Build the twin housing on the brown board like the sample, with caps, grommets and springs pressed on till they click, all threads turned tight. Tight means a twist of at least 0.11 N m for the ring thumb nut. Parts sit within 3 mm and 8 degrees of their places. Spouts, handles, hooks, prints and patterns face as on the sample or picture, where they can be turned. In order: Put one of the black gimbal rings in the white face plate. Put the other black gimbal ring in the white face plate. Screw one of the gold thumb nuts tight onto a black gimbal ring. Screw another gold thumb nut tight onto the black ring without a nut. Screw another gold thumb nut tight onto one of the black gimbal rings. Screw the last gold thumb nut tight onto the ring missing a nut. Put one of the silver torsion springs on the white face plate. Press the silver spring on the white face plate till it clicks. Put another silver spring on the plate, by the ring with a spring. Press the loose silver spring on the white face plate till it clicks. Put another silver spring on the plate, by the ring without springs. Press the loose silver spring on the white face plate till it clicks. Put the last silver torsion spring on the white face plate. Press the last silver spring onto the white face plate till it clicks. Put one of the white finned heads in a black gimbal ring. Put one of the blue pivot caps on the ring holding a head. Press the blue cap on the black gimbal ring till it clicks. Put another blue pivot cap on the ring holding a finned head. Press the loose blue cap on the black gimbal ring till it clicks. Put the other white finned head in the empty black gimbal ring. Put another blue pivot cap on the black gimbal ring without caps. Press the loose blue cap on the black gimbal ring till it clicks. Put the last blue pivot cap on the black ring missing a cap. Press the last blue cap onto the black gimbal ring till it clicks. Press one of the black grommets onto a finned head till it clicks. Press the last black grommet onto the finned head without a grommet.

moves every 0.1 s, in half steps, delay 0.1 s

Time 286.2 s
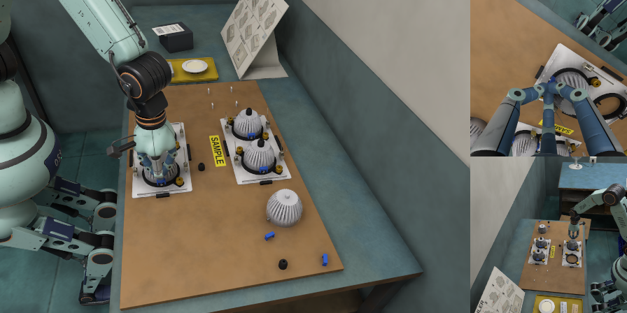C544 R461644384500600500480500598000t500492647i507503647m494503647e404522412

R500470500t500492500i506503500m494504500
R500448500t500482500i516509500m484509500
R500434500t500480500i518511500m481511500
R500444500t500486500m485509500
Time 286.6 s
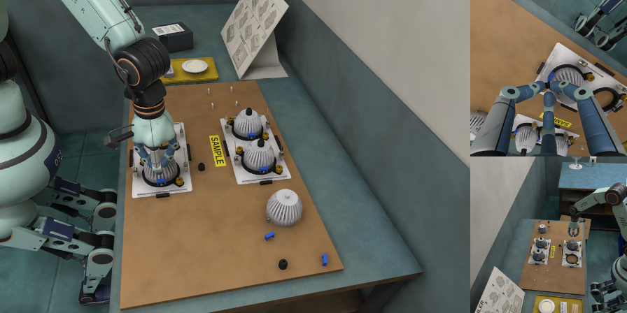C544 R461635384500600500480500598018t500481647i514507646m486508647e400520414

R500462500m492505500
R500480500i503502500
hold
Rt500501500i499500500m501499500
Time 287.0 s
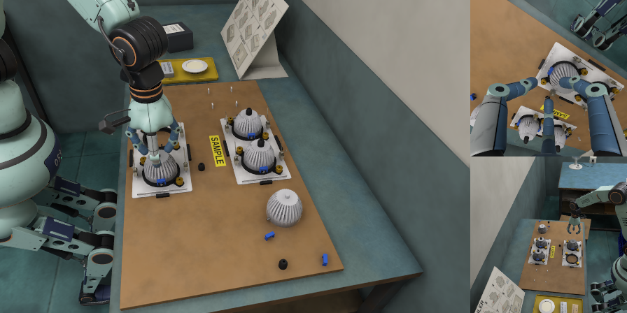C544 R461628384500600500480500598042t500471647i525514646m475515647e396517416

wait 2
B500497500
B501493500
B502488500
B503483500
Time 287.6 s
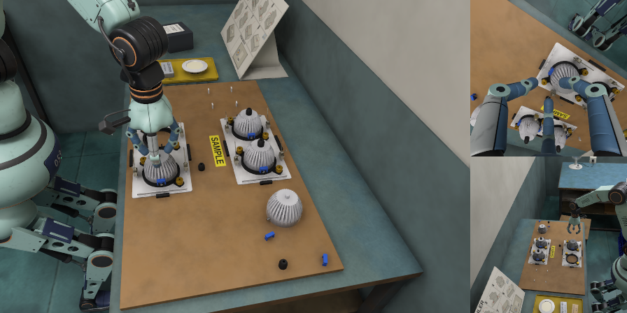C544 R461628383500600500480500598040t500472647i524514646m476514647e396517414

B503479500
B503475500
B504471500
B505468500
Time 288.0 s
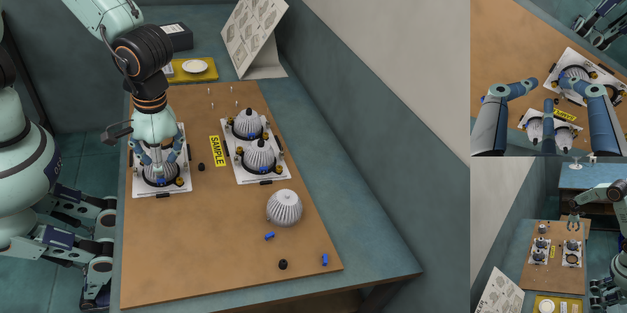C544 R464628375500600500480500598040t500472647i524514646m476514647e400517406

B505466500
B505465499
B505464499
B505464500
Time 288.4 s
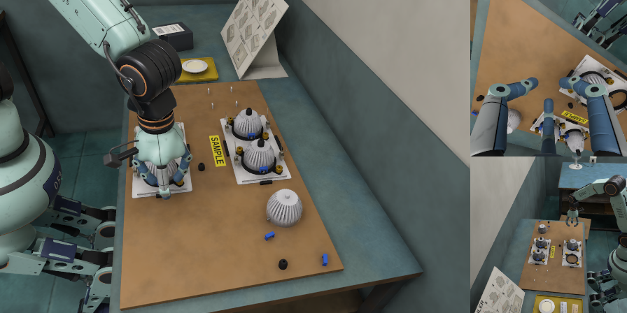C544 R470628360500600500480500598040t500472647i524514646m476514647e405517392

B505464500
B505465500
B505467500
B504471500
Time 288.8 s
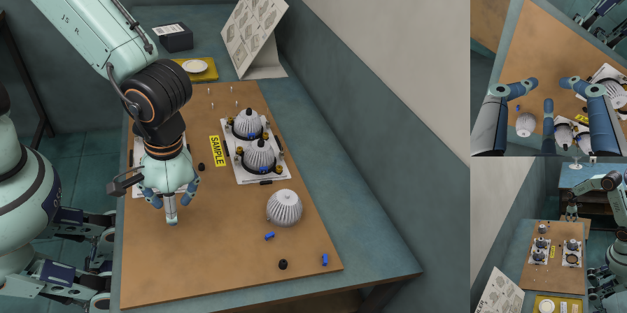C544 R476628345500600500480500598040t500472647i524514646m476514647e411517377

B504473500
B503476500
B503481500
B502486500
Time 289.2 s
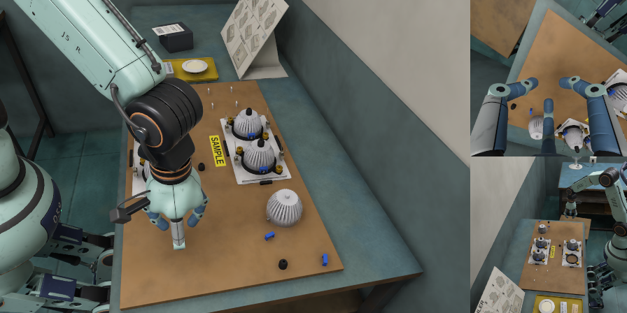C544 R481628333500600500480500598040t500472647i524514646m476514647e416517364

B501490500
hold
B500499500
B500499500
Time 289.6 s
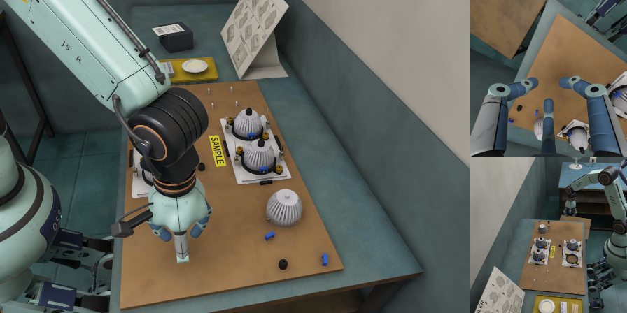C544 R482628329500600500480500598040t500472647i524514646m476514647e417517361

B501498500
B501497500
B501496500
B500495500
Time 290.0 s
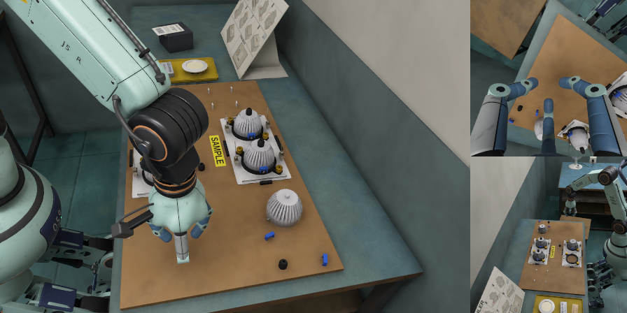C544 R482628329500600500480500598040t500472647i524514646m476514647e417517361

B500494500
B501494500
B501493499
B501493499
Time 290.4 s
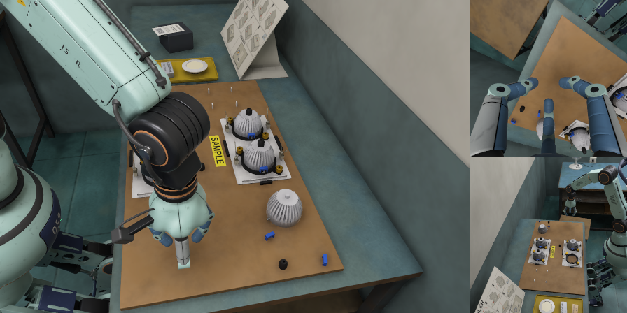C544 R483628327500600500480500598040t500472647i524514646m476514647e418517358

B501492500
B502491501
B502491500
B501490500
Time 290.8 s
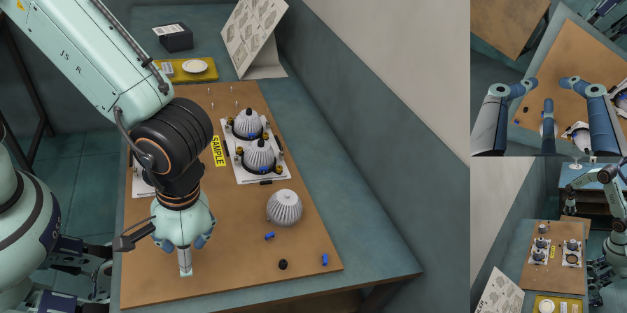C544 R484628323500600500480500598040t500472647i524514646m476514647e420517354

B501490500
B501490500
B502490500
B502489500
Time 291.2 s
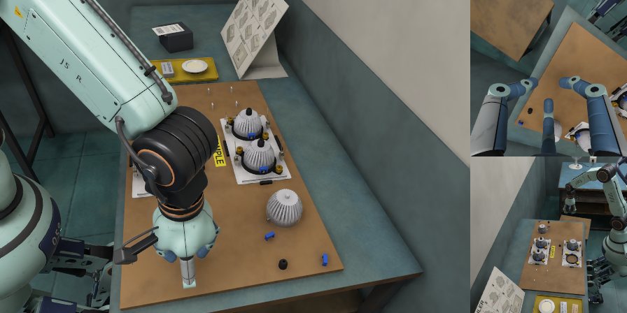C544 R486628319500600500480500598040t500472647i524514646m476514647e421517351

B502489500
B501489500
B501490500
B501490500
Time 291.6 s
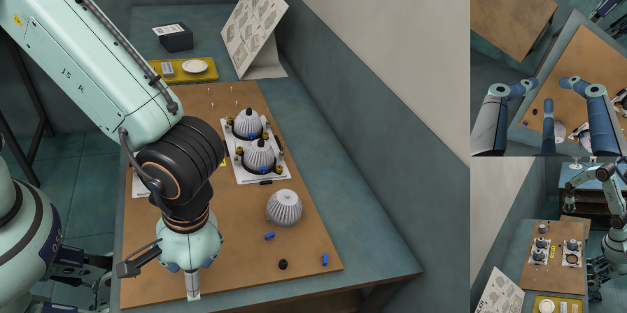C544 R488628315500600500480500598040t500472647i524514646m476514647e423517347

B502491500
B502491500
B501491500
B501491500
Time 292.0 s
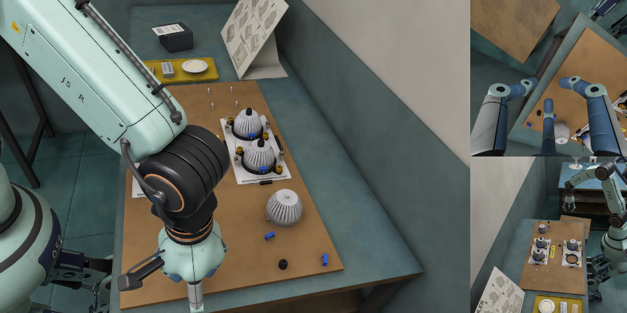C544 R489628311500600500480500598040t500472647i524514646m476514647e424517343

B501492500
B501493499
B501493499
B501494500
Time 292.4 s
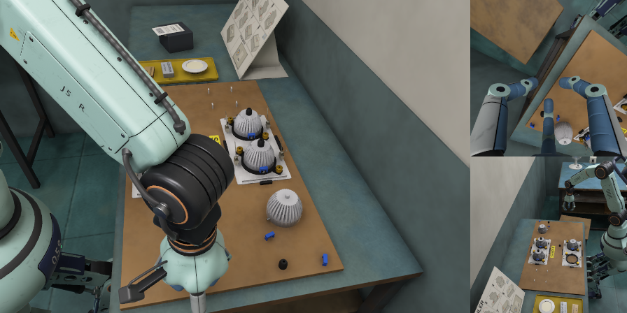C544 R490628307500600500480500598040t500472647i524514646m476514647e426517339

B501495501
B500496500
B500497500
B500498500
